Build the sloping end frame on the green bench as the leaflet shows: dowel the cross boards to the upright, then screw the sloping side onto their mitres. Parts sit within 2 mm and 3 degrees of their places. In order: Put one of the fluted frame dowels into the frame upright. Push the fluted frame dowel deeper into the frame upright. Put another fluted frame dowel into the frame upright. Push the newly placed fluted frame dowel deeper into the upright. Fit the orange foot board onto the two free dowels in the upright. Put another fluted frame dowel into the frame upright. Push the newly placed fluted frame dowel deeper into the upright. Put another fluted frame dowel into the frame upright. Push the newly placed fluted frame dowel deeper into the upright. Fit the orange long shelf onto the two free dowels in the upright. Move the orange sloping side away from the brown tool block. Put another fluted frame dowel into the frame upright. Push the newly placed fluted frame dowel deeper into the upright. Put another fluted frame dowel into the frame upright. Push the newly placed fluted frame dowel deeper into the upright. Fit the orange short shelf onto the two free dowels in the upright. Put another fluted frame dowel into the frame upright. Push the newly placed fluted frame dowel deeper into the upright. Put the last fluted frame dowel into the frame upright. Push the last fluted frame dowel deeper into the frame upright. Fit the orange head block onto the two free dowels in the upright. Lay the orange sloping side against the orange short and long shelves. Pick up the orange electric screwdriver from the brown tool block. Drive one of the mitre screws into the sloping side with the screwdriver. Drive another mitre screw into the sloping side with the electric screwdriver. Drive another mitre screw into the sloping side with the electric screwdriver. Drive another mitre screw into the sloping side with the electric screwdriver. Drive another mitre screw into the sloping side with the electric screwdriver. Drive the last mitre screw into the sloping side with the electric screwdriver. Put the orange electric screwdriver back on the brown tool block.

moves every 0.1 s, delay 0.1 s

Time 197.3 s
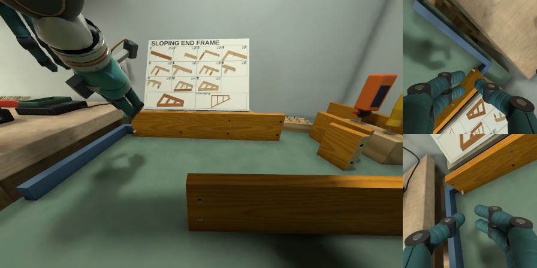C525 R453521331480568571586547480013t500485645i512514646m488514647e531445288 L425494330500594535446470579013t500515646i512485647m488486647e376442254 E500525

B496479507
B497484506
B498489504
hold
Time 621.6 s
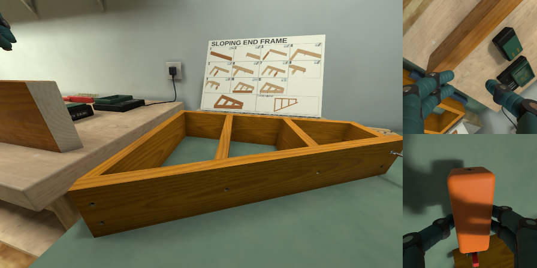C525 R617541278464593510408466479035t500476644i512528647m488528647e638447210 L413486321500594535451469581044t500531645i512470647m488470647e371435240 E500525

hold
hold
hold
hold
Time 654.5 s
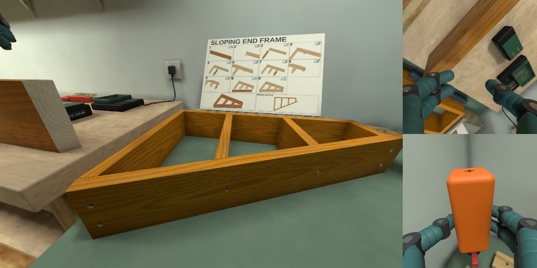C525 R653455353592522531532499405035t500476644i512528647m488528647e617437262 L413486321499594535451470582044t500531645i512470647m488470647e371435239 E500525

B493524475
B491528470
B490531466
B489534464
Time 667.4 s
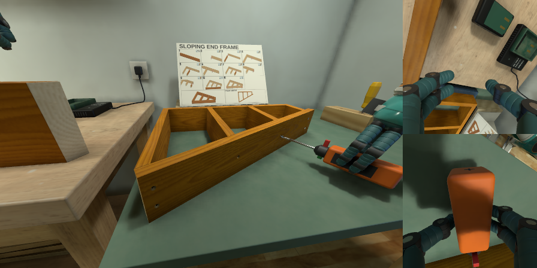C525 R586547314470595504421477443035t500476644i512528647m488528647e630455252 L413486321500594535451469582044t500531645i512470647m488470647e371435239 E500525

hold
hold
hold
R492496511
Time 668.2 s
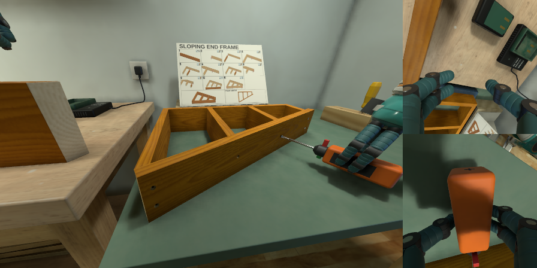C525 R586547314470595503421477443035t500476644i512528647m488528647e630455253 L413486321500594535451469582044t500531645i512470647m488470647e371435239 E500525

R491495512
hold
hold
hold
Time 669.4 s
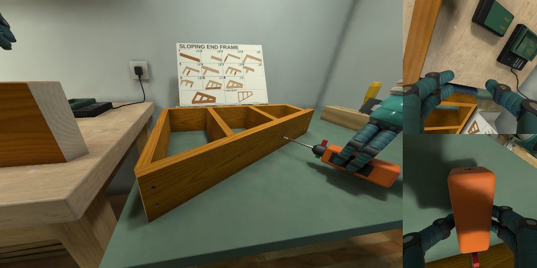C525 R586547314471595504421478443035t500476643i512528647m488528647e630455253 L413486321500594535451469582044t500531645i512470647m488470647e371435240 E500525

hold
hold
hold
hold
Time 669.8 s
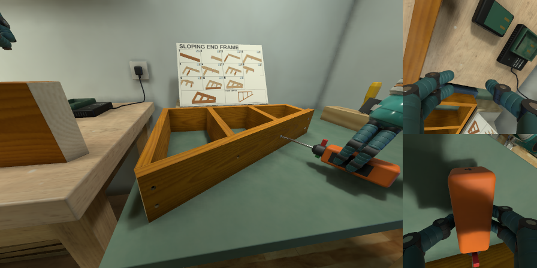C525 R586547315471595504421478443035t500476643i512528647m488528647e630455253 L413486321500594535451469582044t500531645i512470647m488470647e371435239 E500525

hold
hold
hold
hold
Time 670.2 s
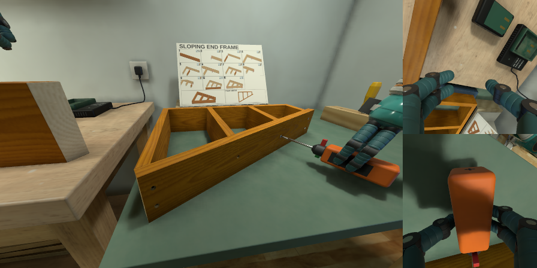C525 R585547315471595504421478443035t500476643i512528647m488528647e630455253 L413486321500594535451469582044t500531645i512470647m488470647e371435239 E500525

hold
hold
hold
hold
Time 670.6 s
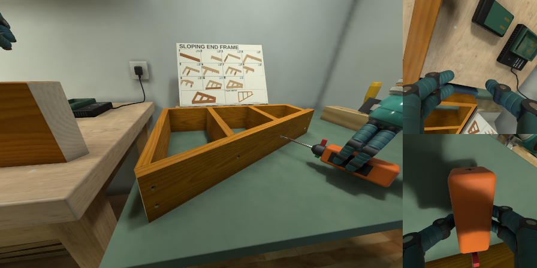C525 R585547315471596504421478443035t500476643i512528647m488528647e630455253 L413486321500594535451469582044t500531645i512470647m488470647e371435239 E500525

hold
hold
hold
hold
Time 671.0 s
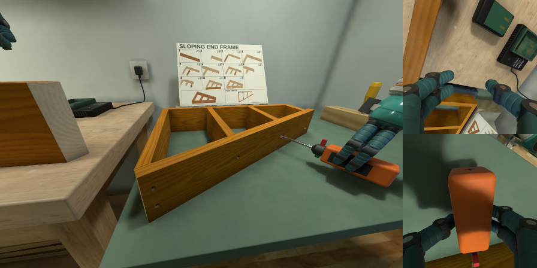C525 R585547315471595504421478443035t500476643i512528647m488528647e630455253 L413486321500594535451469582044t500531645i512470647m488470647e371435239 E500525

hold
hold
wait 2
R494496507
R496497504501500502500
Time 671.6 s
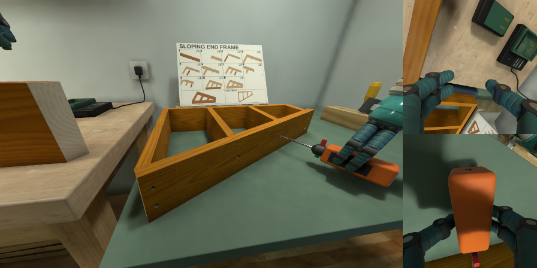C525 R585547315471595504421478443035t500476643i512528647m488528647e630455253 L413486321500594535451470582044t500531645i512470647m488470647e371435239 E500525

R500498500500500501500
R504499495499500500500
R509495486
R514489478
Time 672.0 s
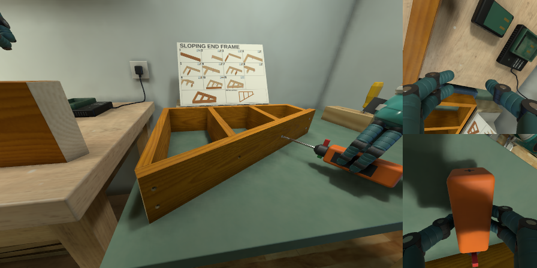C525 R587547313471596504421478443035t500476644i512528647m488528647e631454251 L413486321500594535451470582044t500531645i512470647m488470647e371435239 E500525

R513476475
R509464475
R505458476
R504457477
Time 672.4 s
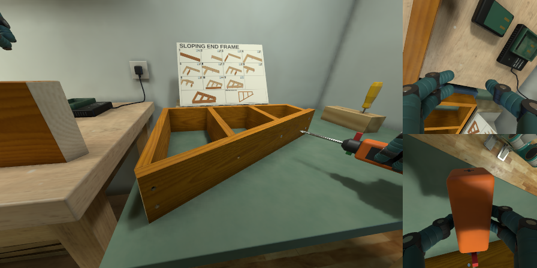C525 R592535303470595504421478443035t500476644i512528647m488528647e635450239 L413486321500594535451470582044t500531645i512470647m488470647e371435239 E500525

R503457477
R503458478
R503465482
R502474487
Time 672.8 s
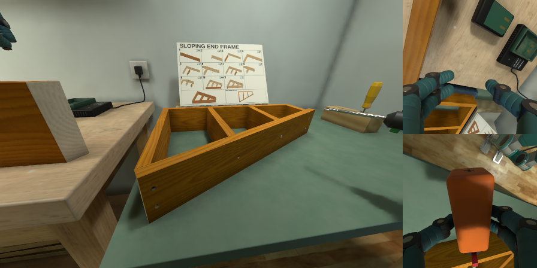C525 R593518293471595504421478443035t500476644i512528647m488528647e637444224 L413486321500594535451470582044t500531645i512470647m488470647e371435239 E500525

R501486493
hold
hold
hold
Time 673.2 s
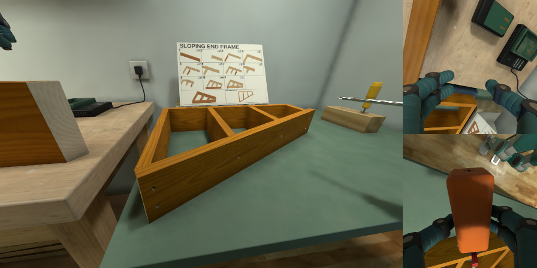C525 R594513290470595504421478443035t500476644i512528647m488528647e637443219 L413486321500594535451470582044t500531645i512470647m488470647e371435239 E500525

hold
B502497501
B505491502
B508485503
B511480504
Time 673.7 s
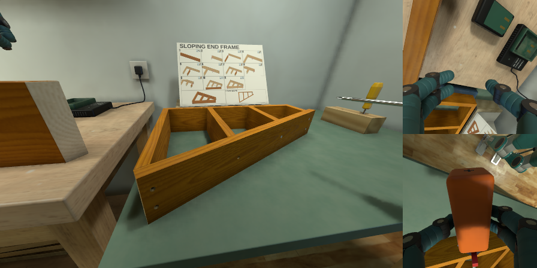C525 R594512290471596504421478443035t500476644i512528647m488528647e638443220 L413486321500594535451470582044t500531645i512470647m488470647e372435239 E500525

B514475505
B516471506
B518468507
B519465507
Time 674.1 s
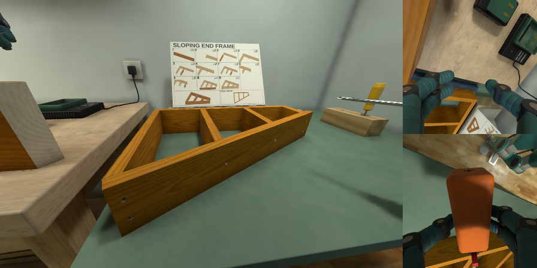C525 R594513291470595504421478443035t500476644i512528647m488528647e637443220 L413486321500594535451470582044t500531645i512470647m488470647e371435239 E500525

B520464507
B520464507
B520466508
R499499500 B518468507
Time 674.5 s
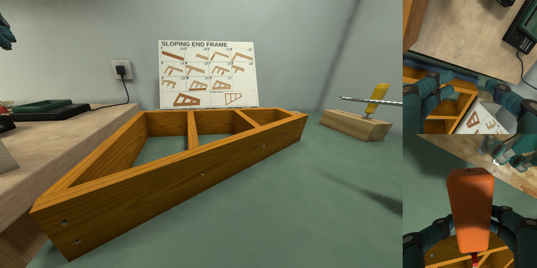C525 R594513291470595504421478443035t500476644i512528647m488528647e637443220 L413486321500594535451470582044t500531645i512470647m488470647e371435239 E500525

B516471506
B514475505
B512479504
Rt500533484 B508485503
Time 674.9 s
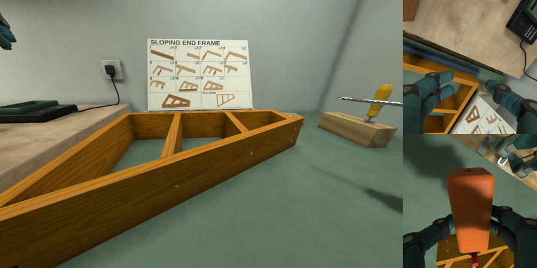C525 R593513291470595504421477443035t500476644i512528647m488528647e637443220 L413486321500594535451470582044t500531645i512470647m488470647e371435239 E500525

B505491502
hold
hold
hold
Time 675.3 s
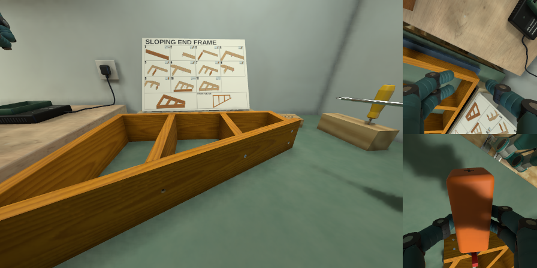C525 R593513291470595504421477443035t500476644i512528647m488528647e637443220 L413486321500594535451470582044t500531645i512470647m488470647e371435239 E500525

hold
hold
R501498511499498496500
R500496523499496491500
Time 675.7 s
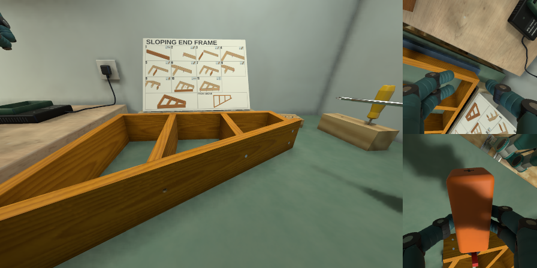C525 R593513291470595504421478443035t500476644i512528647m488528647e637443220 L413486321500594535451470582044t500531645i512470647m488470647e371435239 E500525

R500495538498494486500
R501494547497492482500
R501493552497491480500
R501493552497491479500e472502563
